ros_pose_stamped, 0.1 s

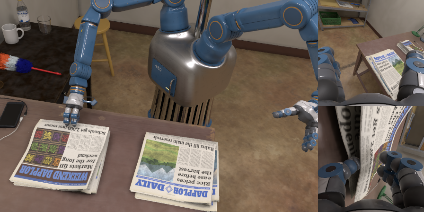R 658 -1 834, 53 58 -62, 42 45 78, 28, tips 0 -28 116, 15 23 117, -15 22 117. L 171 650 1091, 95 6 -31, 18 -91 36, 115, tips 0 72 116, 15 -71 117, -15 -71 117. Camera 1031 900 1833, -50 -53 -68, -78 62 10
right_pose: {position: {x: 0.6584, y: -0.0009, z: 0.8338}, orientation: {x: 0.328, y: 0.838, z: 0.406, w: 0.157}}
right_gripper: {position: 0.0277}
right_thumb: {thumb_x: 0.0000, thumb_y: -0.0279, thumb_z: 0.1160}
right_index: {index_x: 0.0151, index_y: 0.0227, index_z: 0.1170}
right_middle: {middle_x: -0.0152, middle_y: 0.0222, middle_z: 0.1169}
left_pose: {position: {x: 0.1709, y: 0.6495, z: 1.0905}, orientation: {x: 0.789, y: 0.183, z: 0.579, w: 0.097}}
left_gripper: {position: 0.1146}
left_thumb: {thumb_x: 0.0000, thumb_y: 0.0720, thumb_z: 0.1156}
left_index: {index_x: 0.0152, index_y: -0.0707, index_z: 0.1173}
left_middle: {middle_x: -0.0152, middle_y: -0.0707, middle_z: 0.1173}

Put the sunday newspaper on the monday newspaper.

right_pose: {position: {x: 0.6408, y: -0.0187, z: 0.8428}, orientation: {x: 0.327, y: 0.838, z: 0.407, w: 0.157}}
right_gripper: {position: 0.0391}
right_thumb: {thumb_x: 0.0000, thumb_y: -0.0330, thumb_z: 0.1155}
right_index: {index_x: 0.0151, index_y: 0.0277, index_z: 0.1170}
right_middle: {middle_x: -0.0152, middle_y: 0.0281, middle_z: 0.1171}
left_pose: {position: {x: 0.1706, y: 0.6495, z: 1.0907}, orientation: {x: 0.789, y: 0.183, z: 0.579, w: 0.096}}
